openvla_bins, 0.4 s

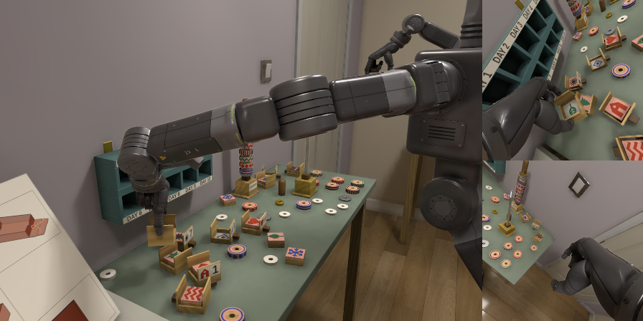R 532 -322 1375, 1 96 29, -94 -9 33, 35, tips 15 13 124, 15 81 126, 6 43 74, -10 40 66, -22 39 59. L -182 141 802, 0 96 28, 11 28 -95, 34, tips 15 -13 124, 15 -80 125, 6 -45 62, -10 -42 57, -22 -41 51. Base. Camera 499, -1 -96 -29

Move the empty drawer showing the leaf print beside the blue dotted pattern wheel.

128 128 128 128 128 128 93 128 128 128 128 128 128 128 128 128 128 128 128 128 128 128 145 124 140 129 185 145 52 128 128 128 128 128 128 128 128 128 128 128 128 128 128 128 128 128 128
